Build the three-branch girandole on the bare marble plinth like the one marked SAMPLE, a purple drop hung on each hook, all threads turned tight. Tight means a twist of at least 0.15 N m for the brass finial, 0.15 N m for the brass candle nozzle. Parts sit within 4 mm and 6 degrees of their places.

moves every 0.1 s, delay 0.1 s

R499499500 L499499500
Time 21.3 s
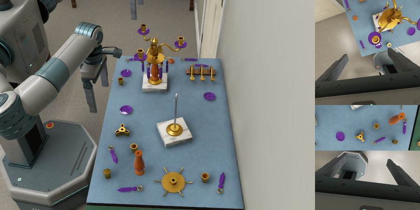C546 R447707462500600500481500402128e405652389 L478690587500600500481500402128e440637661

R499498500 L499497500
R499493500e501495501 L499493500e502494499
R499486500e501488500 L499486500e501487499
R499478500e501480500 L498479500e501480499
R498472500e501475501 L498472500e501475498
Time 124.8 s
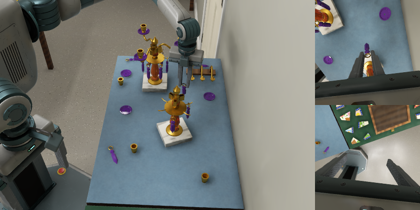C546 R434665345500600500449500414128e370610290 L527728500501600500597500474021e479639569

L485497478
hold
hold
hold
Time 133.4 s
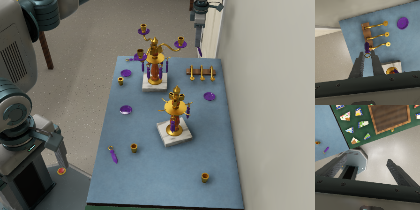C546 R434665345500600500449500414128e370610290 L549726573501600500487500401021e466639580

L505479420
Re501501500 L504485418e525496480
L503490417500502500500
L502492417500505500500
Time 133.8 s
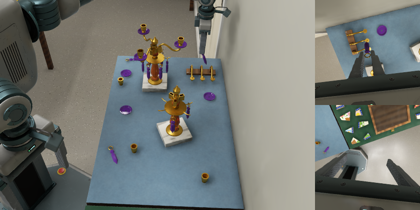C546 R434665345500600500449500414128e370610290 L551719547500600500487500401021e471638577

L499495417499509500500
L497497416499513500500
L494499416499515500500
L492501416499517500500e533499464
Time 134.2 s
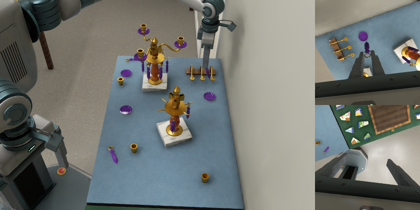C546 R434665345500600500449500414128e370610290 L551718520501600500477501403021e480637568

L489503417500518500500e533498460
L487504418500519500500e533498457
L484505418500519500500
L482507419499519500500
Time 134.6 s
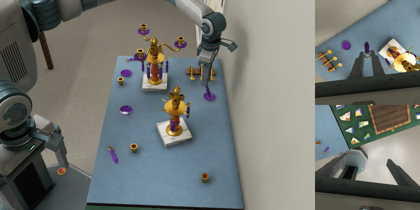C546 R434665345500600500449500414128e370610290 L548719492501600501458501409021e490637556

L478510422499518500500
L475512425499517500500e526506451
L472515436500514500500e521507457
L470516451500511500500e515507467
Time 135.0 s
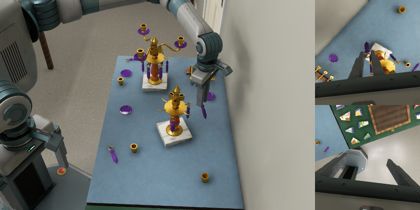C546 R434665345500600500449500414128e370610290 L541723467500600500440500420021e499638541

L474515469500507500500e509506479
L483509485499504500500
hold
hold
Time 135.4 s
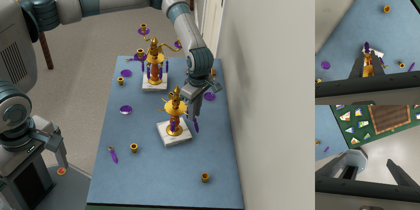C546 R434665344500600500449500414128e370610290 L534727456501600500434501425021e503640533

hold
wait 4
L499499501
hold
L499499501
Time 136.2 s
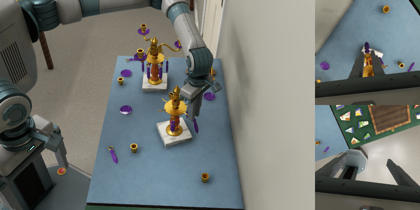C546 R434665344500600500449500414128e370610290 L534728456500600500434500425021e503640533

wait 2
L497500502
L495501503
L492503506
L490504508
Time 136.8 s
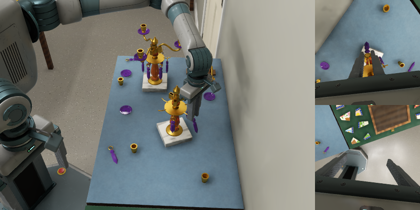C546 R434665344500600500449500414128e370610290 L533728457500600500434500425021e502640534

L488505509
L488506509
L491505507
L494504505
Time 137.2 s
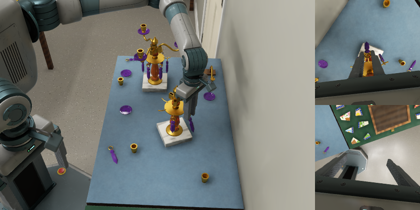C546 R434665345500600500449500414128e370610290 L530730460500600500434500425021e501641537

L496502502
hold
hold
hold
L499499500500500500511
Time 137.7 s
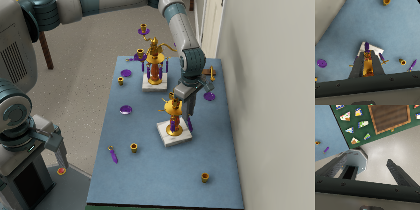C546 R434665344500600500449500414128e370610290 L529731461500600500434500425021e500641538

hold
hold
hold
L499497500
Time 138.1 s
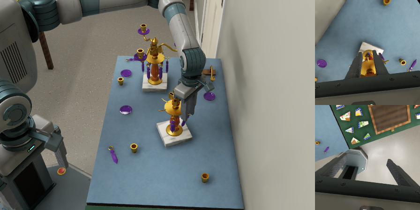C546 R434665345500600500449500414128e370610290 L529731461500600500434500425032e500641538

L499488501
L500476501
L504460503500498500500
L507448507500496500500
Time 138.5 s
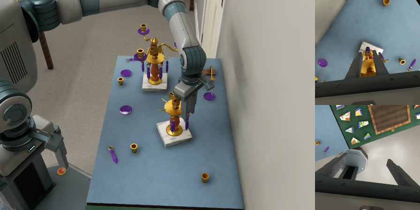C546 R434665344500600500449500414128e370610290 L529728461500600500434500425032e500640539

L510437516500495500500e494475511
L508432526500494500500
L501434539500493500500
L492441550500492500500
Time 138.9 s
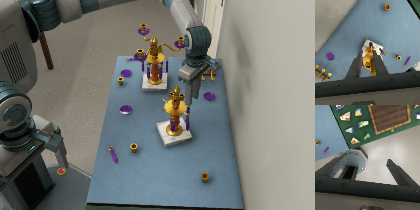C546 R434665344500600500449500414128e370610290 L532710465501600500437500422032e498633543

L481454561501492501500
L474465567501492501500
L467477570501491501500
L463485571500491500500
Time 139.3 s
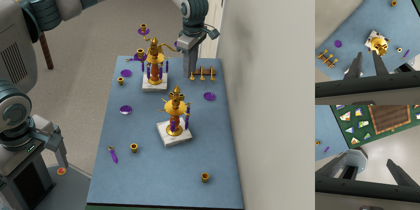C546 R434665345500600500449500414128e370610290 L528693483500600500445500417032e488630559

L459491570500491500500
L457495570501491500500
L455499569501490501500
L454502568501490501500
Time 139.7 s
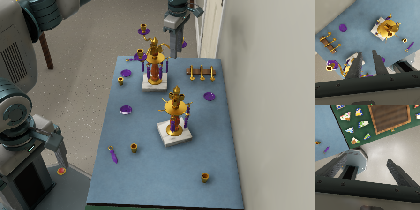C546 R434665345500600500449500414128e370610290 L516689506501600499454500411032e470634578

L452505568501490501500e429521538
L451507567501490501500e426524534
L450510564500490501500e423522529
L448512562500490501500e416507526
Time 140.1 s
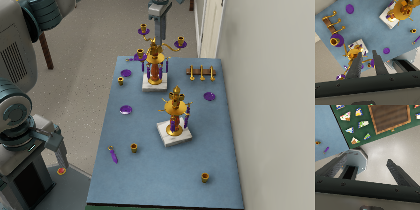C546 R434665345500600500449500414128e370610290 L502690529501600500464500407032e446641592

L446514560500490500500e413497520
L444516558501490500500e410487515
L443521554501490500500e409486509
L443526551501490500500e412491502
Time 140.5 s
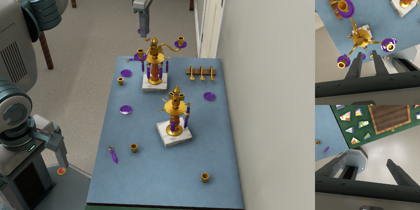C546 R434665345499600500449500414128e370610290 L485695550500600499475499403032e417642600

L445533548501490500500e418499496
L450540547500491500500e428508491
L461546551500491500500e442513489
L472550555500491500500e456514490
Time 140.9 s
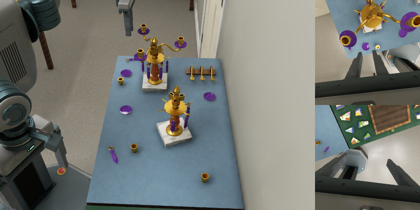C546 R434665345500600500449500414128e370610290 L467706566500600500486500401032e389641600

L483553557501491500500e473518492
L491556556501491500500e487519495
L497560552501492500500e498523497
L499565545501492500500e503528497
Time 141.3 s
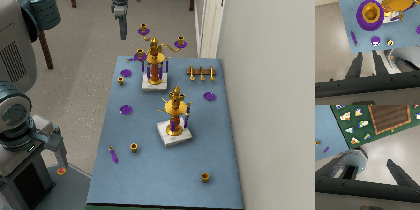C546 R434665345500600500449500414128e370610290 L460723584500600499496499400032e377647597

L501570535501493500500e513517501
L501570525501493500500e517514502
L501563515501495500500e518514502
L501552507501496499500e512519499
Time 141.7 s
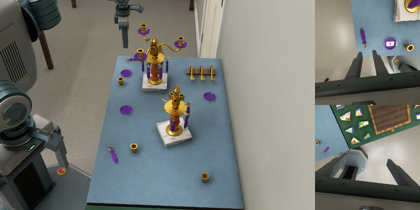C546 R434665345500600500449500414128e370610290 L460746597499600499505499400032e379653597

L500532502e506516498
L499515500e503508499
L499504500
hold
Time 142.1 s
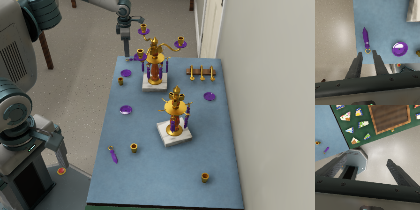C546 R434665345500600500449500414128e370610290 L460760599500600500508500400032e383658596

hold
hold
L499511499500500500497
L499522499
L499527499
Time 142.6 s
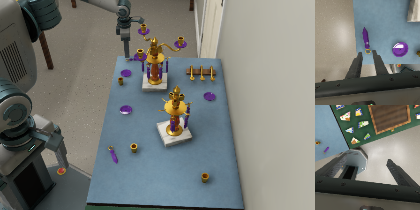C546 R434665345500600500449500414128e370610290 L461761599500600500508500400030e383659596

L500523500e505515497
L499514499
hold
hold
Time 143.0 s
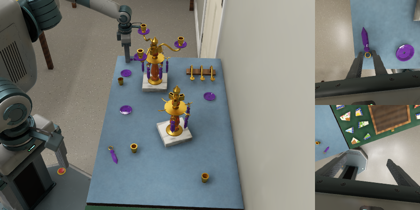C546 R434665345500600500449500414128e370610290 L461769599500600500508500400029e385663596

L499500500
hold
hold
L499499500500500500497
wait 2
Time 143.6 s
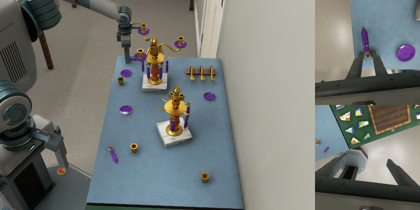C546 R434665345500600500449500414128e370610290 L461769599500600500508500400028e385664595

L499499500500500500497
hold
L499499500500500500497
hold
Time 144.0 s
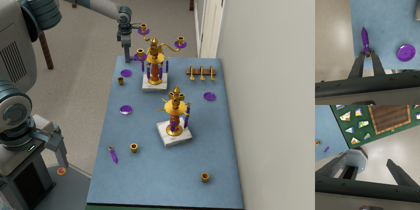C546 R434665345500600500449500414128e370610290 L461769599500600500508500400023e385664596

hold
L499493500
L499483500
L499466499
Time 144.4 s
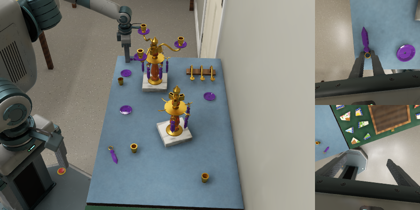C546 R434665345500600500449500414128e370610290 L461769599500600500508500400021e385663596

L499449499500501499500e490473504
L497434498500505500500e486466504
L496424498500512500500e483461503
L493419494500519500500e481458501
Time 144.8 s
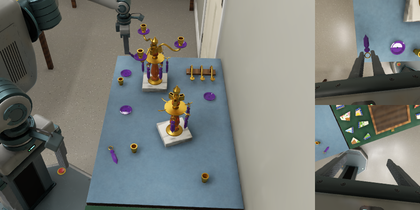C546 R434665345499600500449500414128e370610290 L460752599500600500506500400022e382656597

L491417490500524500500e482456500
Re499498500 L489418484500527500500e481458498
Re499500500 L489420477500529500500e483461497
Re500498500 L492422469500530500500e488463497
